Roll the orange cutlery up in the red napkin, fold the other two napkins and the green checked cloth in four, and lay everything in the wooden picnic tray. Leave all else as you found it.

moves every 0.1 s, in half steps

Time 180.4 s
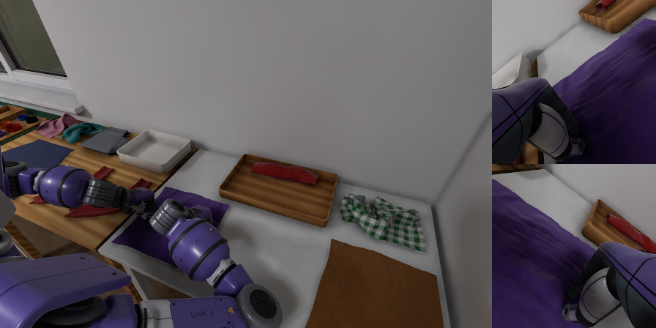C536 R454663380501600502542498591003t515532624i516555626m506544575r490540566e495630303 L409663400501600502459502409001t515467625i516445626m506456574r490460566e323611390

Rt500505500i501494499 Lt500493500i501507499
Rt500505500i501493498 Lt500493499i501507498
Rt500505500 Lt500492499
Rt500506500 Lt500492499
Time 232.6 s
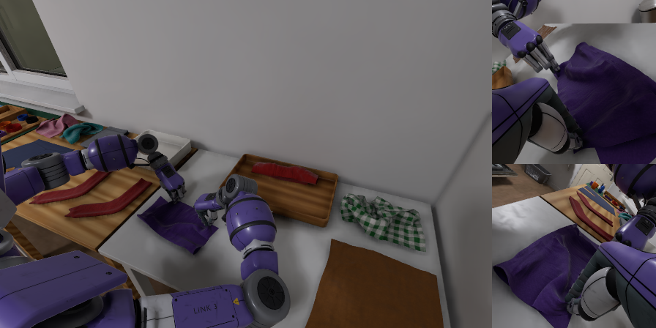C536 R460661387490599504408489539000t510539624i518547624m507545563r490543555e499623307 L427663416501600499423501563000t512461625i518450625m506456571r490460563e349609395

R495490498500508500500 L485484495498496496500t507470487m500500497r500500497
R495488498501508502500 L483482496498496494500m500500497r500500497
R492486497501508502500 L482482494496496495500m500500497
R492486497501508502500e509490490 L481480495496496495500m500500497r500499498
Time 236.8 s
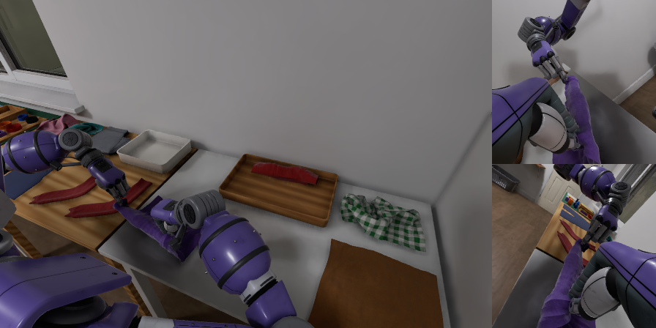C536 R439635359480597514419476554000t510540624i518547624m507545563r490543555e508612282 L397635388520597486419524554000t510460625i517451625m506455563r490457556e302601383

R506508515 L505506517
R509510520500502500500 L507510523
R509510522 L509510527500502500500
R510512524500502500500 L510512528
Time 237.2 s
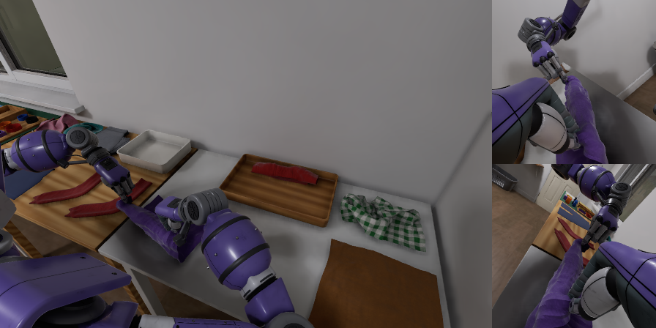C536 R441637363480597514420476555000t510540624i518547624m507545563r490543555e507614284 L399637393520597486420525555000t510460625i517451625m506455563r490457556e305602385

R510512524500502500500 L510512528500502500500e518500512
R510512524500502500500e499502513 L510512528
R510512524500504500500 L511510530502502499500
R512512523 L510512528
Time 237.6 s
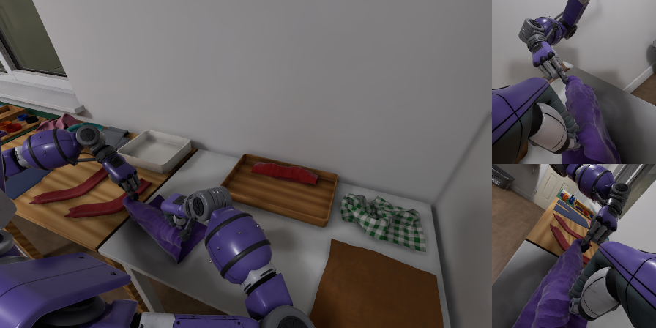C536 R442640368480597514421475556000t510540624i518547624m507545563r490543555e507615287 L402639398520597486421525557000t510460625i517451625m506455563r490457556e310603387

R512514523499502498500 L509514527501502502500
R512516523 L510516524
R513516521 L511516521
R514518518 L510516520503500501500
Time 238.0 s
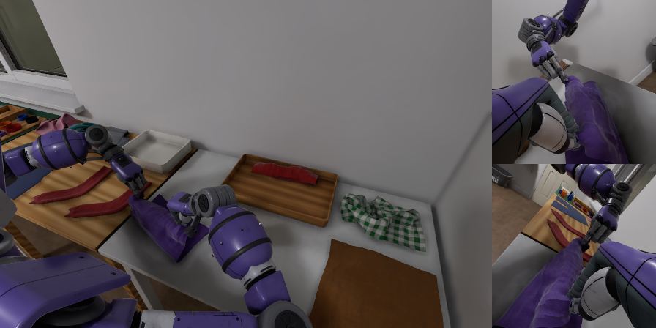C536 R445643373481597514421476557000t510540624i518547624m507545563r490543555e506617289 L404643403520597485422524557000t510460625i517451625m506455563r490457556e315605389

R514518518499500498500 L510516520
R514518518 L512518519
R514518518498502496500 L511520517502500504500
R514520518i504479488 L511518517
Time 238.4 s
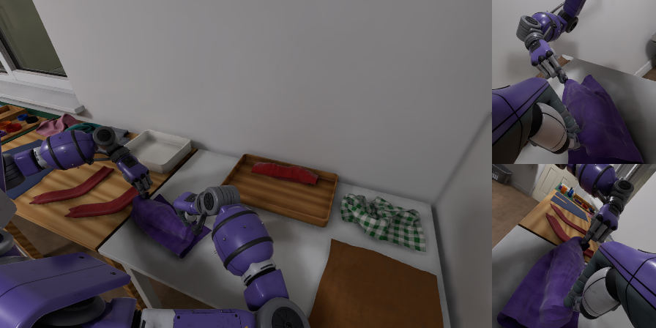C536 R447646376482597514421477557000t506545622i519541622m507545563r490543555e505619291 L406646406518597486421523557000t510460625i517451625m506455563r490457556e319606390

R512518519499500498500 L511516517
R511518517t511521491 L511518517503500501500
R511516517499500498500 L511518517
R511516515t509513494i502490493 L512516514
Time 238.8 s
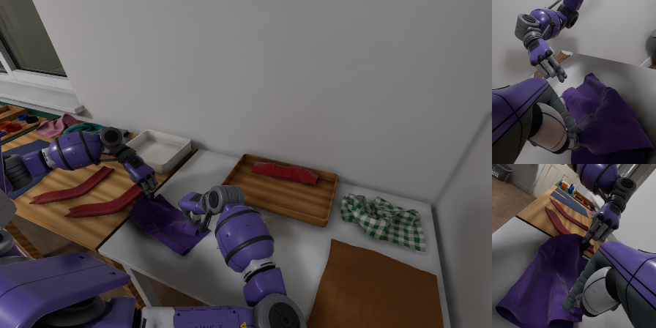C536 R450650380483598513421479557000t509552619i520534618m507545563r490543555e504620294 L409650410517598487421521558000t510460625i517451625m506455563r490457556e323608392

R510516513499500498500i502490494 L510516513501500502500
R507516512498500496500 L509516511503500503500
R506514510t507502501i499503502r500500501 L508514510
R506514510497500499500m500500502r500500502 L508514510503500501500
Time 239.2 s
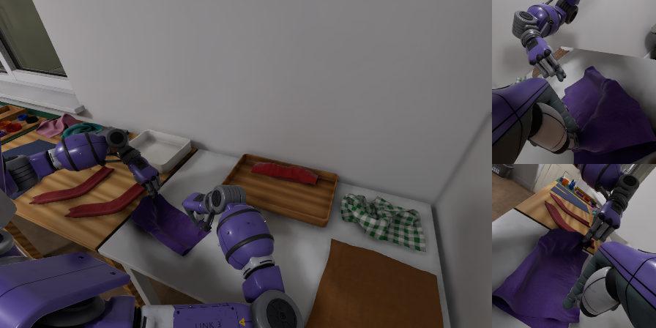C536 R452653382485598512421480558000t509551620i519536620m507545563r490543555e503622296 L411653413516598489421520558000t510460625i517451625m506455563r490457556e327609392

R506514508497500497500t507500501i499504502m500499503r500499503 L508514508502500504500
R506514508t507492504i498512505m500499503r500499503 L506514508
R506514508499500498500t506490504i498513504m500499505r500498505 L506512508503498501500
R506514510499500498500m500499506r500499505 L506514508503498503500
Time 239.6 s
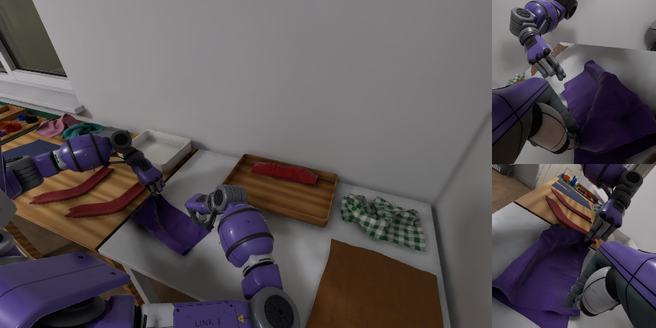C536 R453657384486599510420483558000t507548622i519541622m507544568r490541561e502622298 L412656415514598490420517558000t510460625i517451625m506455563r490457556e329610393

R506514510498500496500i499511503m500500506r500499505 L508514508
R506514508498500496500m500500505 L508514510501500502500
R506514508t506493503r500500502 L508514508501500502500e515496505
R505510507499500498500i500510503 L505512507
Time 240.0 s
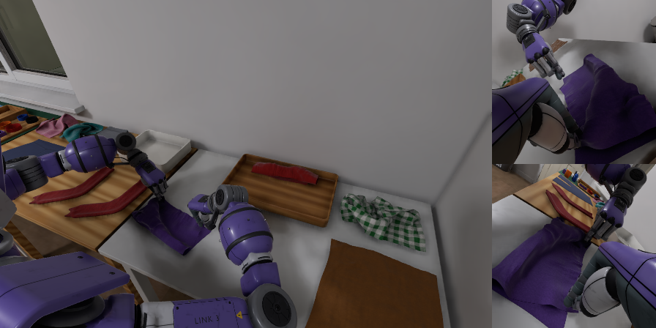C536 R455660386488599509420485558000t507547622i519541622m507544573r490540565e501623300 L413659416513599491420516558000t510460625i517451625m506455563r490457556e333610393

R504510505i500510503r500500501 L505508507503500501500
R502506504499500498500i500510503 L503506503
R502504504i500510503 L501504502501500502500
Rt505495502
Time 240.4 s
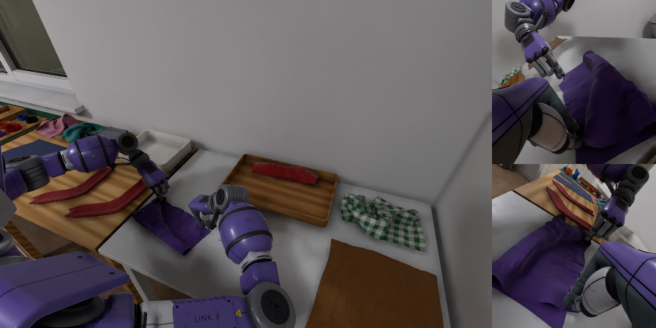C536 R455661387489599509420486558000t508545623i519542622m507544574r490540566e500624301 L414661417512599492420514558000t510460625i517451625m506455563r490457556e334610394

Ri500510503
Rt504495502m500500501
hold
Ri501510503
Rt504495502
hold
hold
Rt503495501
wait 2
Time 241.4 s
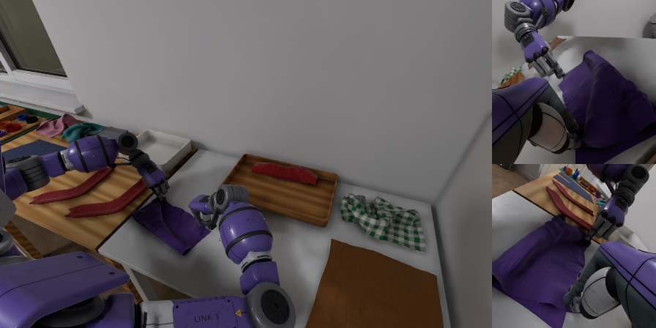C536 R455661387489599509420486558000t508543623i520544623m507544574r490540566e500624301 L414661417511599492420514558000t510460625i517451625m506455563r490457556e334610394

Rt503497501i501507502
Rt503498501m500500499
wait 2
Rr500500499
Ri501507502
Rt502497501
R500496500t502493502i501511503 L501500502t507479491i503518491m500500502r500501501
R500492500t502482502i500522504r500500501 L499500503t506499498i500497499m500500506r500502506
R500488500t502474501i499531502m500500501 L495500504t505517500i498479501m500503508r500501507
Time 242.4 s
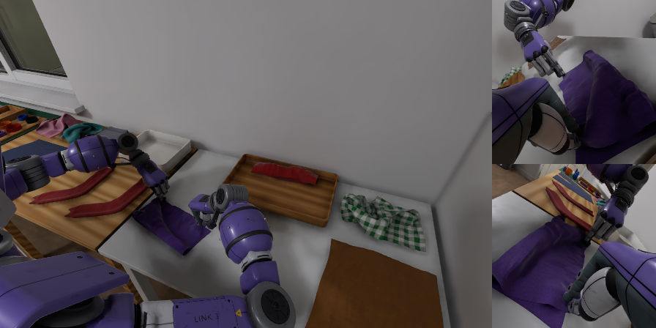C536 R455660387489599509420486558000t510536624i521552626m507544574r490540565e500623301 L414661417511599492420514558000t510460624i518450625m506456565r490458558e334610394

R500484500t501479500i498523500 L493500505t505521500i497475500m500501508r500501505
R500480500t502488499i498516497 L496500506t503520500i498478500m500500506r500501505
R500478500t502496500i498507499 L496500506t501509500i499491500m500500502
R499478498t502499500i498503499 L495500504t500502500i500498500m500500501
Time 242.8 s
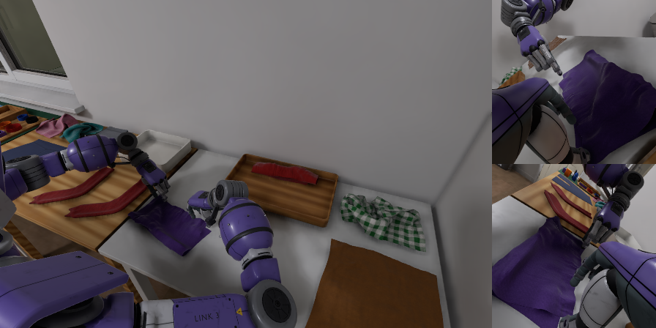C536 R455656387489599509420486558029t512516624i518577626m507543574r490540566e501622301 L413661419512599492420514558026t515481624i515425625m506457574r490459565e334610394

R499476498 L493500505i500501500
R500478500t501500500i498500500 L493500505
R501480502 L495500504
R500488500t501501500
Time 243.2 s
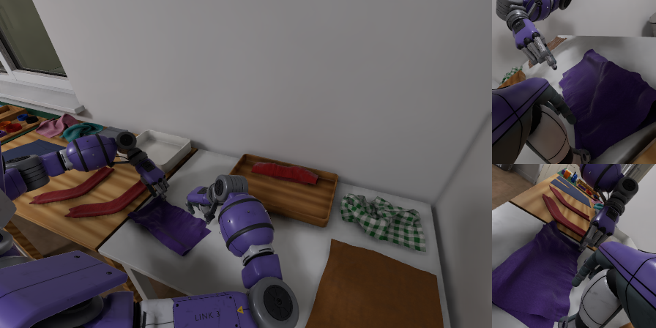C536 R455652387489599509420486558030t513516624i516578626m507544574r490540566e502620302 L412661420512599492420514558025t515481624i515425625m506457574r490459566e334610394

hold
R500500500t501501500i499499500
hold
Rt501500500
R502500499 L500498500
R504498498 L500496500
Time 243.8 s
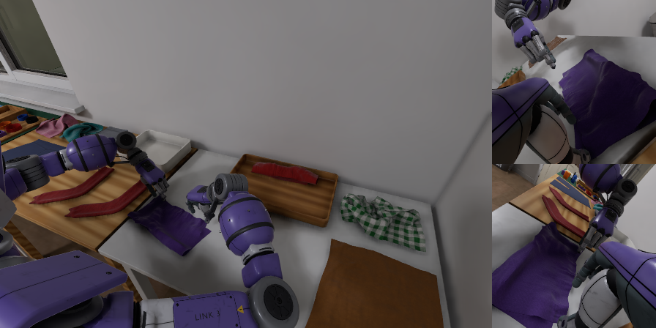C536 R455651387489599509420486558029t515517624i515577626m507543574r490540566e502620302 L412661420511599492420514558025t515481624i515425625m506457574r490459566e334610394

R507498497499500498500 L500494500501500502500
R511496495 L500490500
R517494495497500497500 L500486500503498503500
R521490493497500497500 L500480500503498503500
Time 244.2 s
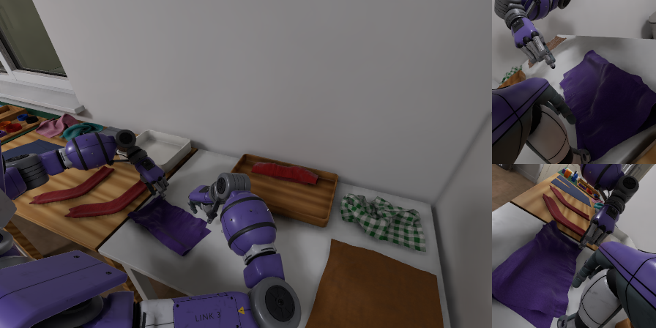C536 R458650386490599507420488558029t515517624i515577626m507543574r490540566e502619301 L412659420510599493419512558025t515481624i515425625m506457574r490459566e333608394

R521490493497500497500 L500478500503498503500
R522490491498500496500 L498480501502498504500
R525490492498500494500 L496480502502498504500
R524492490496498495500 L493478503503498503500
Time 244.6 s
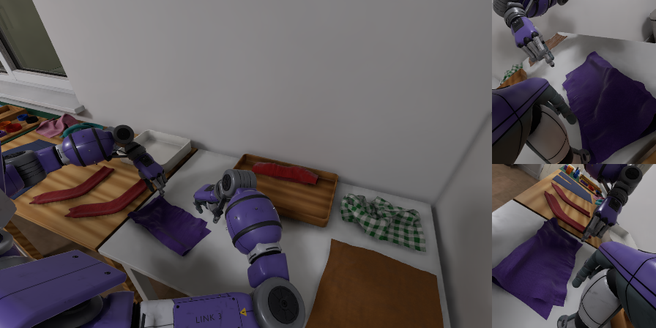C536 R463648384493600506419491558029t515517624i515577626m507543574r490540566e504617300 L411654420508600495418509557025t515481624i515425625m506457574r490459566e332606394

R524492490 L485476506503496503500
R525490492498500496500 L476476506502494504500
R526490489498500496500 L468476507502492504500
R526488489497500497500e510482492 L460476513502490504500
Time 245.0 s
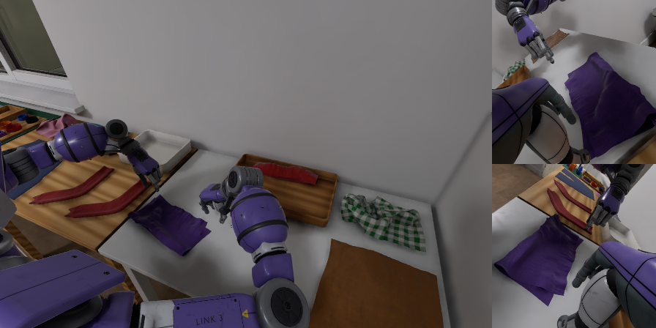C536 R468646382496600504419494558029t515517624i515577626m507543574r490540566e505615298 L406649421505600497416506554025t515481624i515425625m506457574r490459566e328603394

R528490488497500497500 L456474514502490504500
R528490488497500497500 L457474511502490504500e465476493
R528490488498500496500 L457476511502490504500
R525490487498500496500 L457476511502490504500
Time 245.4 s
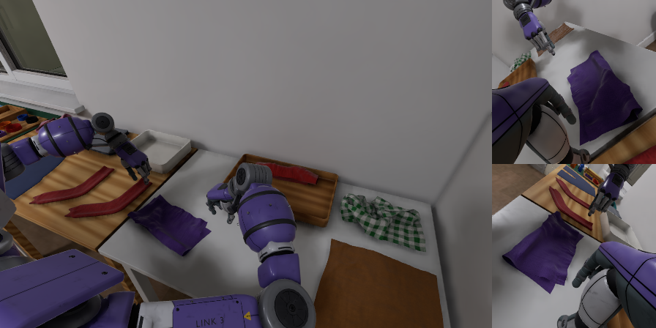C536 R474644379498600502419497558029t515517624i515577626m507543574r490540566e507611296 L397643424503600499412503547025t515481624i515425625m506457574r490459566e320599393

R521492489497500497500 L463480511502492504500
R518492492497500497500 L469484509502494504500
R513496495 L479488507501496502500
R507498497 L486492504501496502500
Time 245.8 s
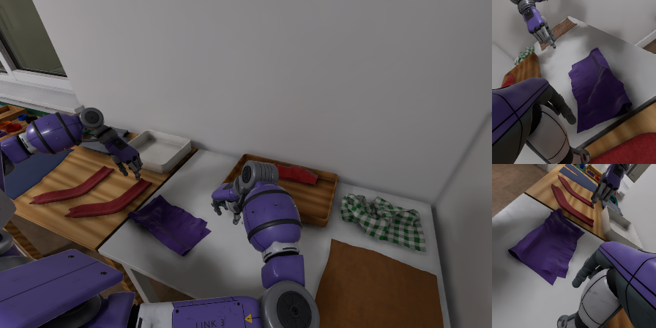C536 R478642377500600500418500558029t515517624i515577626m507543574r490540566e508610295 L390640426501600500409500542025t515481624i515425625m506457574r490459566e315597391

R504500498 L493496503
R502500499
hold
hold
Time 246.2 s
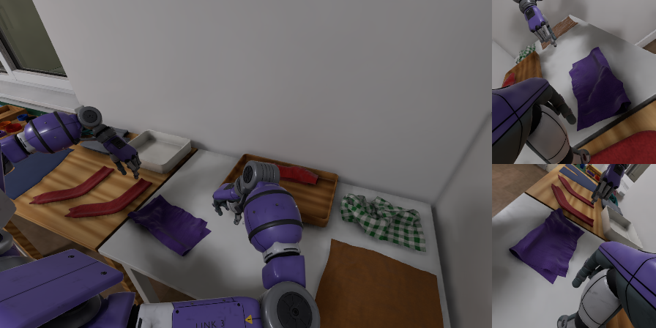C536 R479642377500600500419500558029t515517624i515577626m507543574r490540566e508610295 L389639427500600501409500541025t515481624i515425625m506457574r490459566e315597391

R495502504 L506502498499500498500
R488504507503500501500 L508504494
R479506513503500503500 L516510491498502496500
R471510519504500505500 L523514488498504494500
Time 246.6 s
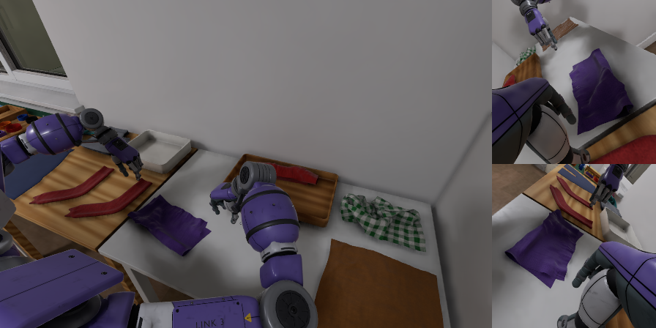C536 R476643379498600502419498558029t515517624i515577626m507543574r490540566e507611296 L392641425502600500409502542025t515481624i515425625m506457574r490459566e315597391

R466512523502500506500 L527516487495504493500
R466512523503500507500 L529516486495504493500
R466512523505500507500 L527516487497502493500
R464512524504500505500 L527516487497502493500
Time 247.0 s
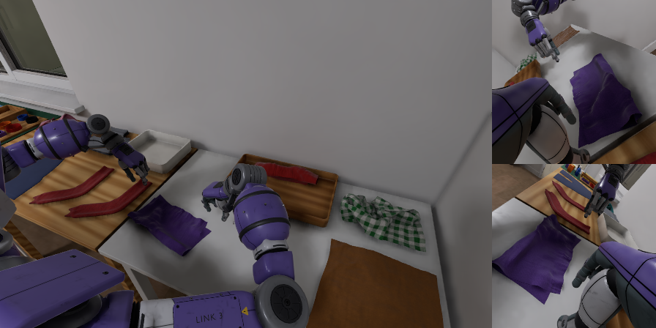C536 R468646384494600505419492558029t515517624i515577626m507543574r490540566e505614300 L398644422507600497411508544025t515481624i515425625m506457574r490459566e318601391

R464512522504500505500 L529514486497504493500
R466514523505500507500 L529516486498504494500
R464514524505500507500 L529516486498502494500e512508504
R464512524505500507500 L528514488497502493500e512506504
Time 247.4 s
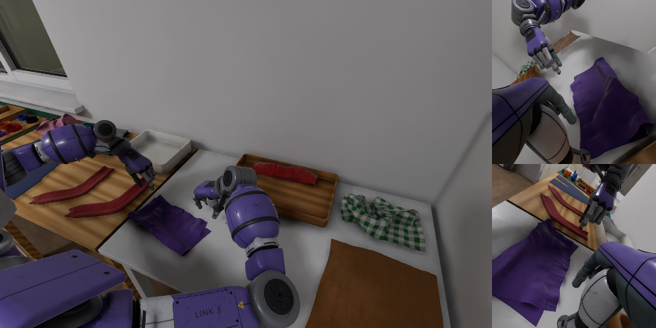C536 R460649390489599508419487557029t515517624i515577626m507543574r490540566e502618304 L404647419512599494412513546025t515481624i515425625m506457574r490459566e320603392

R464512522505500507500 L527516487497502493500
R466512523505500507500 L527516487497504493500
R468512522504500505500 L527516487497504493500
R467514520504500505500e489510515 L525516487496502495500
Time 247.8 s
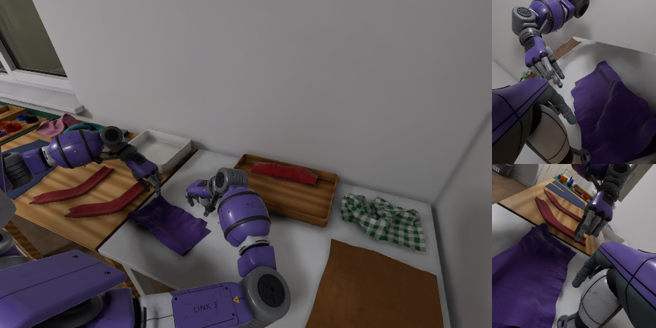C536 R454651394486598510420482557029t515517624i515577626m507543574r490540566e499621308 L410650416516598492414518548025t515481624i515425625m506457574r490459566e324606392

R474516515504500505500 L520518490497502497500
R483518511 L515520494498502496500
R492520506 L507520497
R496522502 L502522499
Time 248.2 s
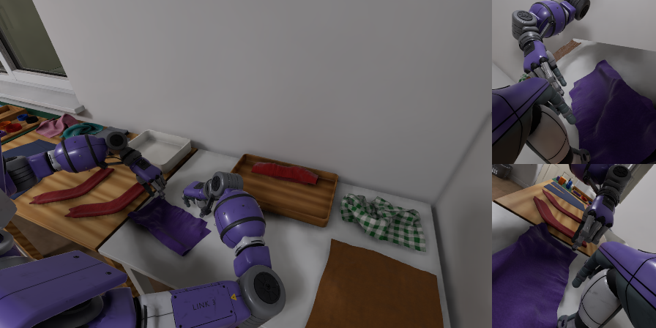C536 R449655397483598512420480557029t515517624i515577626m507543574r490540566e497624310 L413655415518598490415521548025t515481624i515425625m506457574r490459566e326609392

R500520500 L500522500
R502520499 L500522500
R502520499 L500520500
R500518500 L500518500
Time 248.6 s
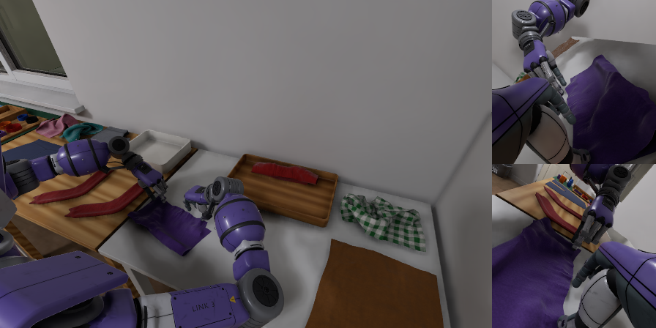C536 R449660397483598512420480557029t515517624i515577626m507543574r490540566e496625309 L413660415518598490415521548025t515481624i515425625m506457574r490459566e326611391

R500512500 L500514500
R500510500 L498512501
R500510500 L498510501
R500510500 L500510500
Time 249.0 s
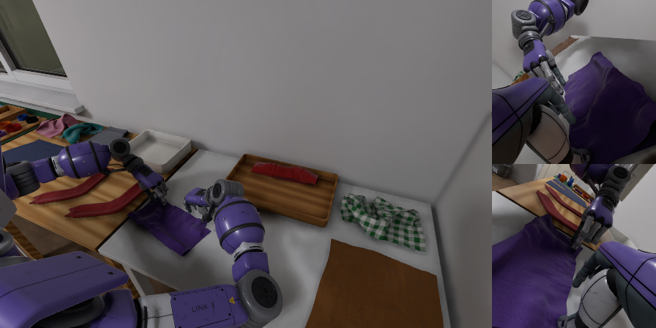C536 R449662397484598512420479557028t515517624i515577626m507543574r490540566e495626309 L413662415518598490415521548025t515481624i515425625m506457574r490459566e327613391

R500508500
L500508500
hold
L502508499
hold
Lt500501501
hold
R502506499t500500501
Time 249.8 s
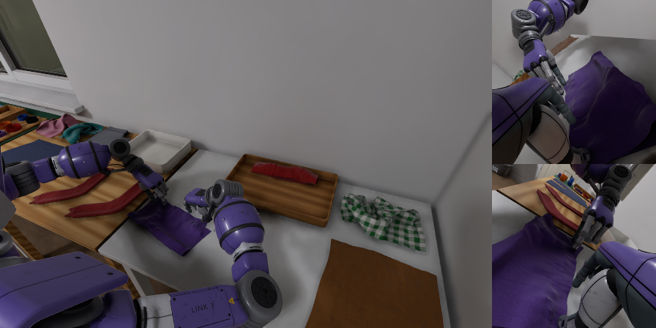C536 R449662397484598512420480557028t515517624i515577626m507543574r490540566e495627309 L413662415518598490415520548024t515480624i515425625m506457574r490459566e327613391

hold
R505506496
R506508493 Lt499502500
R508508492t501497500
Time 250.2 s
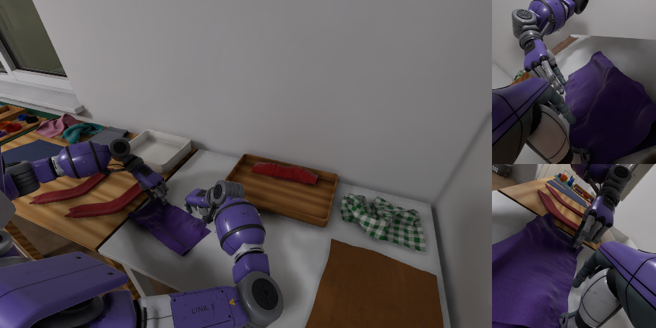C536 R450662396484598512420480557024t514521624i515577626m507543574r490540566e496626308 L413662415518598490415520548024t515480624i515425625m506457574r490459566e327613391

R510506492
R510506492t501494501
R508506492t501493501
R507506491
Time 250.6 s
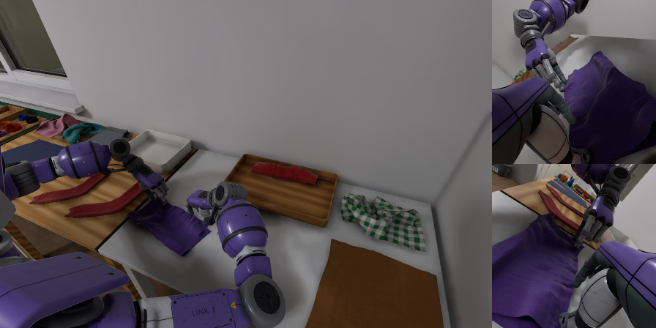C536 R452662394484598513420479556025t515520625i515577626m507543574r490540566e497626306 L413662415518598490415520548024t515480624i515425625m506457574r490459566e327613391

R509508490t501492500
R510508492t501492500
R510508492t501492500
R510508492
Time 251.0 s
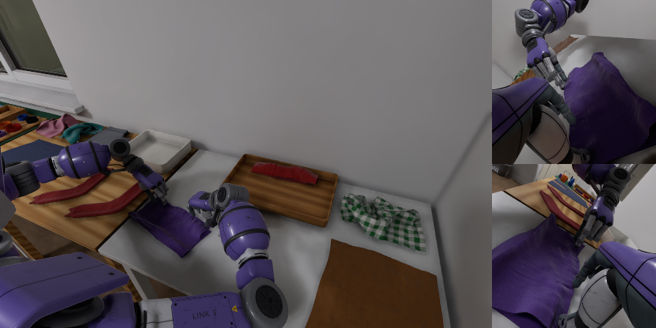C536 R453662393484598513420480557027t515518624i515577626m507543574r490540566e497626304 L413662415518598490415520548024t515480624i515425625m506457574r490459566e327613391

R509508490t500493501
R509508490 Lt499502501
R510508492
R510508492
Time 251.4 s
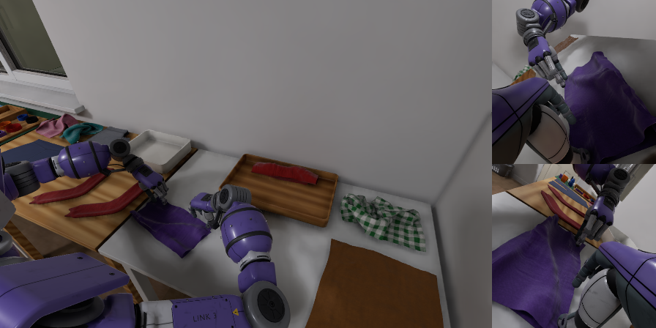C536 R455662391484598512420480557027t515518624i515577626m507543574r490540566e498626303 L413662415518598490415520548024t515480625i515425625m506457574r490459566e327613391

R510510492t500492500 Lt499503500
R508508492
Rt500490500 Lt500504500
hold
R504508498t500489501 Lt500506501
hold
Rt500489501
Rt500486501i500502500 Lt501510500i500498500
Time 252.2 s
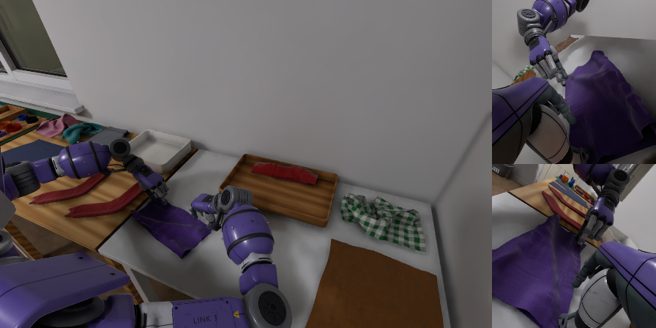C536 R456662390483598513420479556026t515519624i515577626m507543574r490540566e499626301 L413662415518598490415521548023t514479624i515425625m506457574r490459566e327613391

R504504498t501479500i500508500 L498504501t501517500i500492500
R504500498497502499500t501473498i500511500 L498500501501500502500t501525499i500487500
R504494498t501473497 L498490501502500504500t501526499e497486503
R504486498498502496500t500479497 L496482502502500504500t500524498e499480507
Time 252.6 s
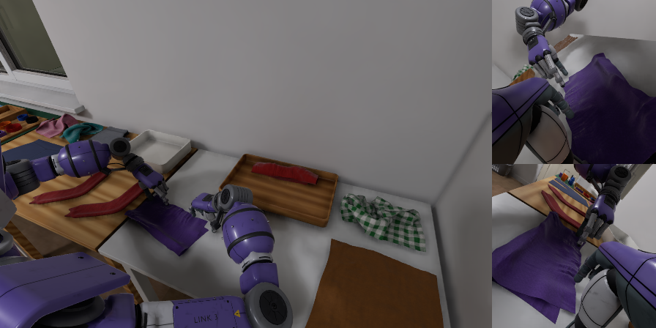C536 R456661390484598511420481557057t516493623i515587626m507544574r490540566e499625301 L413660415517598491415519549052t515502624i515413625m506457574r490459566e327611391

R500476500498502496500t499500500 L500476500502502504500t500509499
R497472499496500495500t499512502 L500474500502502506500t500493501
R497474499496500495500t499514502 L501474497502502506500t500488501
R495478498498502496500 L498476496502502504500
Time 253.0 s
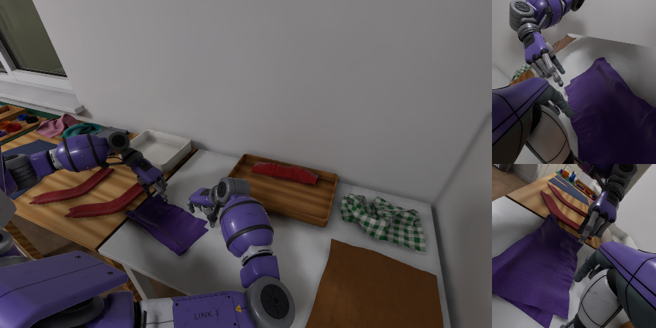C536 R456656390488599509420485558048t515503624i515588626m507544574r490540566e500622303 L413655414513599492415515550048t515498624i515412625m506457574r490459566e327608393

R487482490498502496500t500504500 L495480489502502504500t500495500
R480486483496502495500 L492486482504504505500
R473494477496500495500 L490494476504506505500
R469498472497500497500 L488496472502506504500
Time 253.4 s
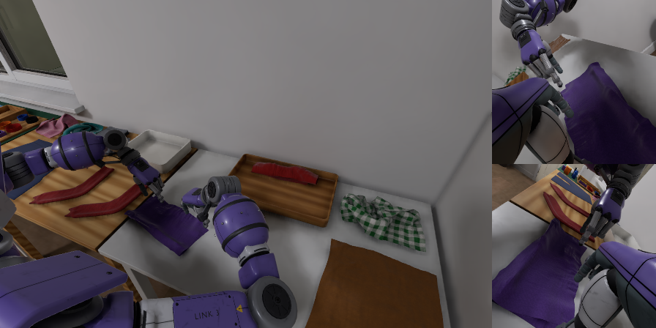C536 R452653386491599508420488560045t515505624i515588626m507544574r490540566e501621302 L411653411510599495416511553046t515495624i515412625m506457574r490459566e325606393

R466500471497502497500e507494491 L487498469502506504500
R465498469496502495500 L487498469502506506500
R466498471496502495500 L486498471502506506500
R466498471497502497500 L488500470502506504500
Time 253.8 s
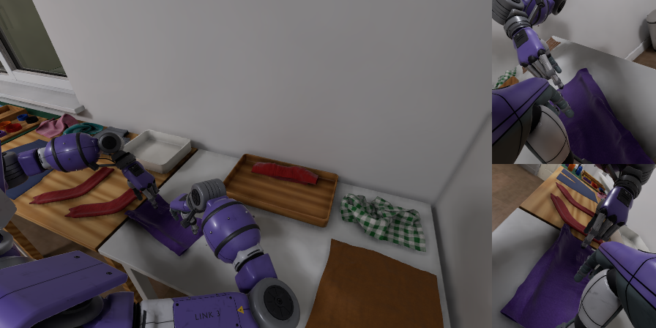C536 R444653379495600505421493561045t515505624i515588626m507544574r490540566e502620301 L408652404506600496418507557046t515495624i515412625m506457574r490459566e321605392

R466498471497500497500 L487500469502506504500
R468498470496500495500 L487498469504506505500
R466498471 L487498469504506505500e486488497
R466500471497502497500 L486500471502506504500
